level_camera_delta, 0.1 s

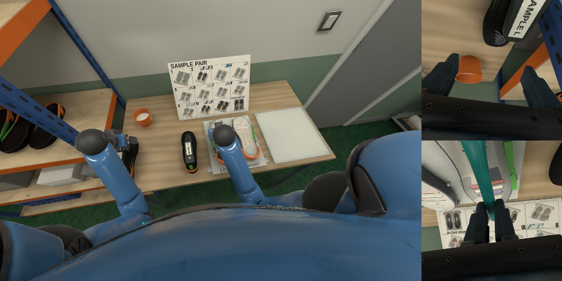R 35 600 394, -4 80 60, -98 8 -17, 15. L -382 558 314, -21 85 48, -97 -13 -20, 94. Base. Head -10 60. Camera 702, 0 87 50, 100 0 0

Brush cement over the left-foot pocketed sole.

R500500516501508501486 L500500500 B500500500 E499500
